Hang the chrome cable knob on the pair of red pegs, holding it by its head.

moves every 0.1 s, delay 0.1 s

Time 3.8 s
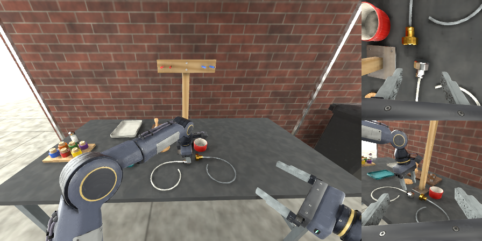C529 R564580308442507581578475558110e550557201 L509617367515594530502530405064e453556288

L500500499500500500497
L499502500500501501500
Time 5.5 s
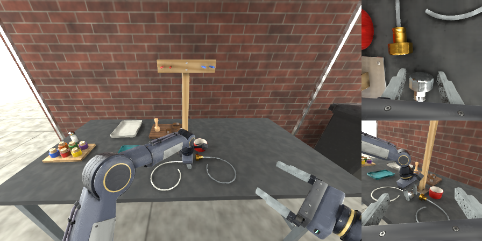C529 R564580308442507581578475558110e550557201 L512635373514595529493530405051e456563295

hold
hold
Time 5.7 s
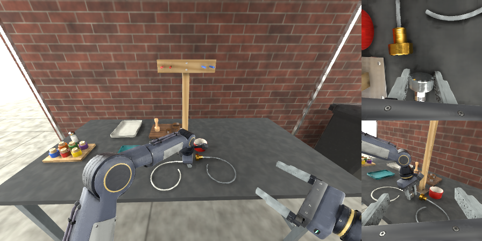C529 R564580308442507581578475558110e550557201 L512635373514595529493530405039e456563295

hold
L499492499501500499500
L498483499501499498500
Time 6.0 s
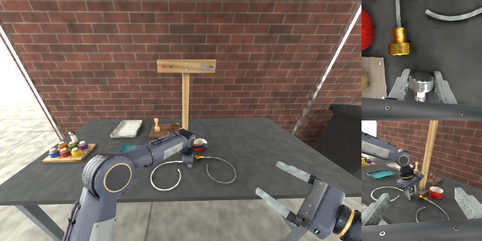C529 R564580308442507581578475558110e550557201 L512635373514595529493530405039e456563295

L497470500502497496500
L495461499503496495500
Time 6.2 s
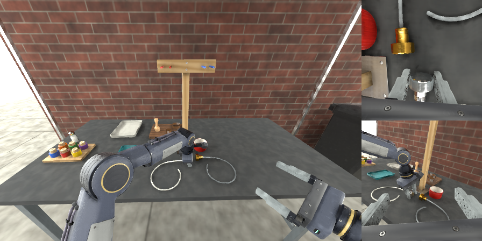C529 R564580308442507581578475558110e550557201 L511632372515594530494531405039e456562294

L493452497505494492500
L490447496507492489500
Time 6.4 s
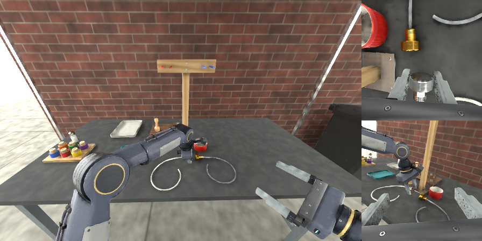C529 R564580308442507581578475558110e550557201 L510625373517593532498533406039e454559292

L488447495508490487500
L487449494508490486500
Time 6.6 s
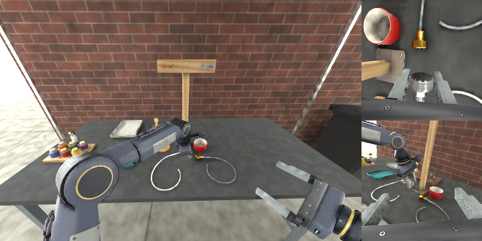C529 R564580308442507581578475558110e550557201 L509614372522590538506537407039e450555287

L487450494508490486500
L487452494508489486500
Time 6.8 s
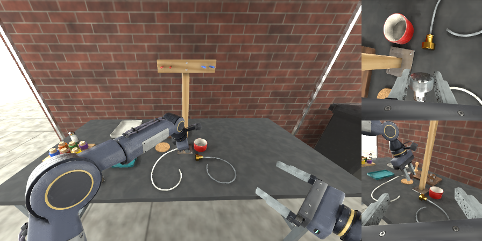C529 R564580308442507581578475558110e550557201 L506603371528585545517542411039e445551280

L487453494509489486500
L488455494509490487500
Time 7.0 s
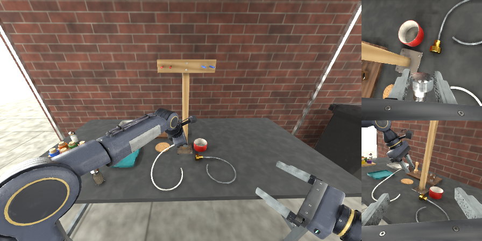C529 R565580308442507581578475558110e551557201 L504593370533579552528544415039e441547274

L488455494508490486500
L489457494508489486500
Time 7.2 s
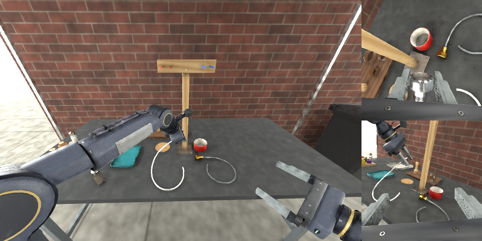C529 R565580308442507581578475558110e551557201 L501584369536572560539547421039e438545268

L489460495508489486500
L490460495509489486500
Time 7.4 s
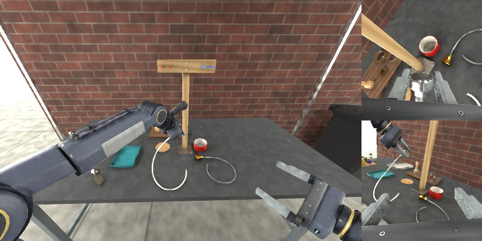C529 R565580308442507581578475558110e551557201 L498573367538562568552546429039e434543260

L490463495509490486500
L491464495509490487500
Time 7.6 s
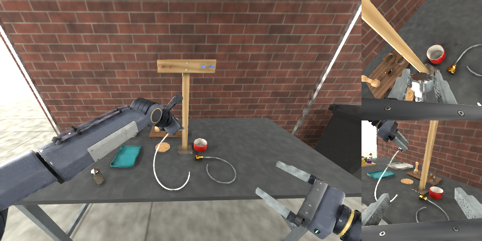C529 R565580308442507581578475558110e551557202 L497567367538556573560545434039e433542258

L491469496507491488500
L493474497506493490500
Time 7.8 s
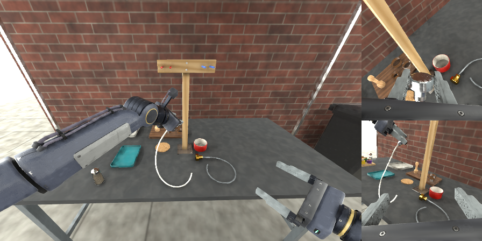C529 R565580308442507581578475558110e551557202 L495559366538547580569543442039e432542253

L494478498505493491500e503497486
L495479497505493492500e512496482
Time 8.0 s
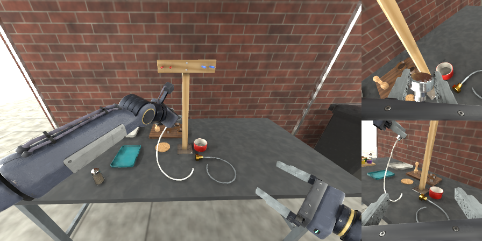C529 R565580308442507581578475558110e551557202 L493554365537541584575540447039e431541250

L495480497505494492500e517495480
L495481498505495493500e519496481
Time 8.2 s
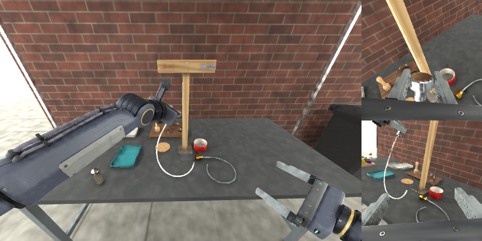C529 R565580308442507581578475558110e551557202 L492550365535535587580537453039e433540247

L494480499505494492500e522496482
L493475499506492491500e526497481
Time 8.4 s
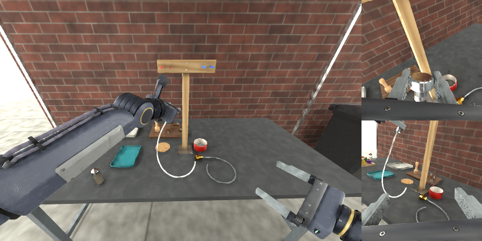C529 R565580308442507581578475557110e550557202 L491546364534530589584534457039e437540243

L492470498507491489500e531498480
L490465499508490488500e536500481
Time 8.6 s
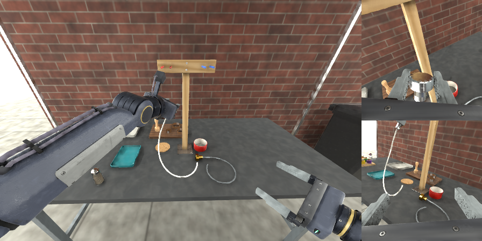C529 R565580308442507581578475557110e551557202 L490541364531525592588530463039e442539239

L489460501508489487500e541502485
L489458503508489486500e544505491
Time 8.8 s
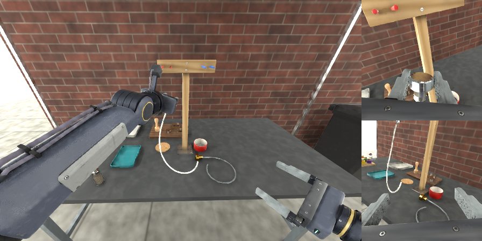C529 R564580308442507581578475558110e550557202 L488534364526517595592524470039e449539235

L490457504509490486500e547507498
L491458505508490488500e546509504
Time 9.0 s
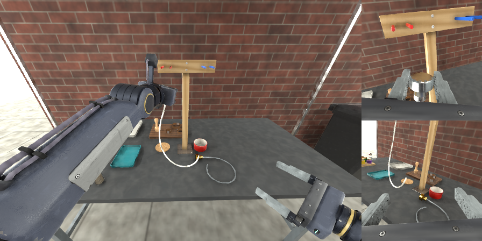C529 R564580308442507581578475557110e550557202 L486525364520510597596516478039e458540233

L493464506507491490500e542510510
L495473505505494492500e533510511
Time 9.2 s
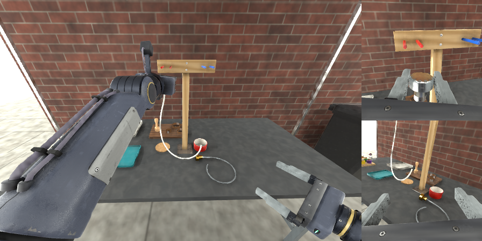C529 R564580308442507581578475557110e550557202 L484516365514502599599508486039e467541234

L496482504504496494500e523508510
L497490502e512505506
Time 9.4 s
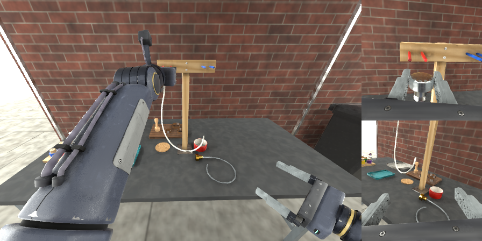C529 R564580308442507581578475557110e550557202 L483509366508497600600502492039e477544237

L499496500
hold
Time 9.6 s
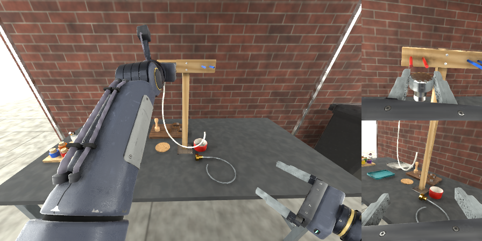C529 R564580308442507581578475557110e550557202 L483508367507496600600500493039e478545238

hold
hold
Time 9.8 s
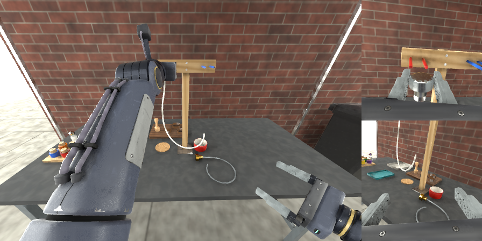C529 R564580308442507581578475557110e550557202 L483508367507495600600500493039e478545238

hold
L498500500
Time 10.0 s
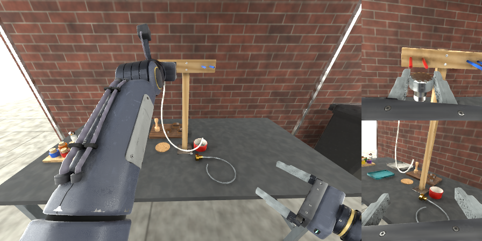C529 R564580308442507581578475558110e550557202 L483508367507495600600500493039e478545238

hold
L498500500
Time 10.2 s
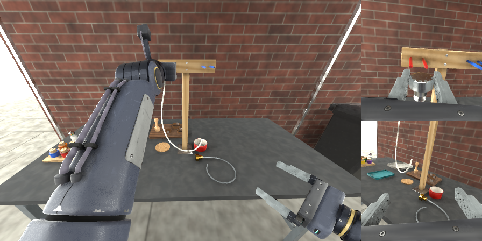C529 R564580308442507581578475558110e550557202 L483508367507496600600500493039e478545238

hold
hold
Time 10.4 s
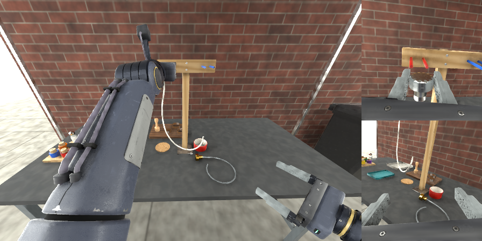C529 R564580308442507581578475558110e550557202 L483508367507496600600500493039e478545238

hold
hold
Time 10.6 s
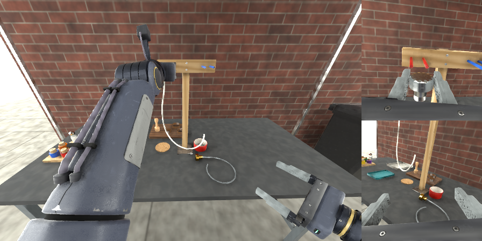C529 R564580308442507581578475558110e550557202 L483508367507496600600500493039e478545238

hold
hold
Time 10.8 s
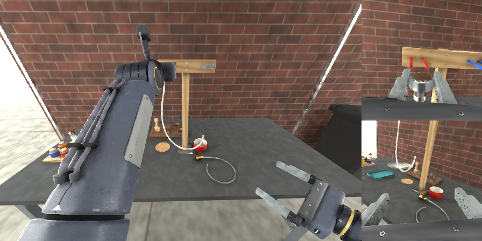C529 R564580308442507581578475558110e550557202 L483508367507496600600500493039e478545238

hold
hold
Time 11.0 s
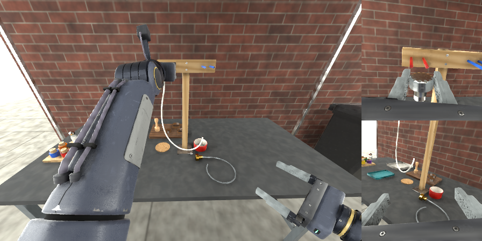C529 R564580308442507581578475558110e550557202 L483508367507496600600500493039e478545238

hold
L499497503
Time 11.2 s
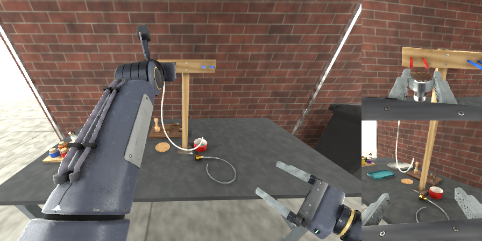C529 R564580308442507581578475558110e550557202 L483508367507496600600500493039e478545238

L499494508
L499491513e507503519
